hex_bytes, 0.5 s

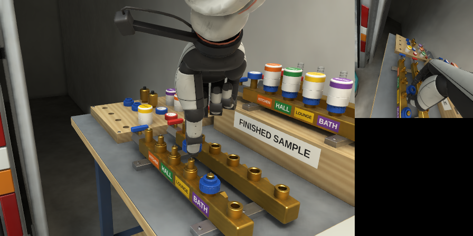R 31 221 498, 0 100 2, 1 -2 100, 14, tips 22 43 176, 22 93 178, 10 64 89, -15 61 79, -31 59 72. Base. Camera 1202, 1 34 94, 100 -2 0

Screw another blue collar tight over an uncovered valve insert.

7FD7EF8378018017EFFFF800800800800800800800800800800800800800800800800800800
